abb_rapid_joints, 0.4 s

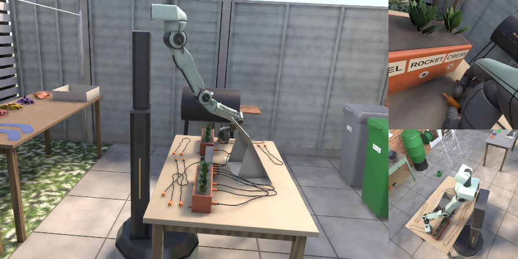R joints -17 25 43 37 -79 -102, 473 249 1, -12 -5 -99, -35 94 0, 12, tips 22 35 128, 23 78 130, 7 52 90, -13 48 80. Torso joints 832. Base. Camera -34 -1981 803, 12 95 -30, 99 -11 5
MoveAbsJ [-17.5,24.6,42.8,37.2,-79.4,-101.7], vmax, fine, tool0;
g_MoveTo 11.5;
Set_thumb [22.0,34.6,128.3];
Set_index [23.4,78.2,130.4];
Set_middle [7.5,52.2,89.5];
Set_ring [-13.1,48.2,79.7];
Set_torso [831.5];
Set_base [0.0,0.0,0.0];

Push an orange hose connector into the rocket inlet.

MoveAbsJ [-17.5,25.2,41.1,37.3,-78.4,-102.4], vmax, fine, tool0;
g_MoveTo 11.7;
Set_thumb [22.0,34.4,128.3];
Set_index [22.7,78.2,130.3];
Set_middle [7.4,52.3,89.6];
Set_ring [-13.1,48.1,79.7];
Set_base [-0.1,0.0,0.0];
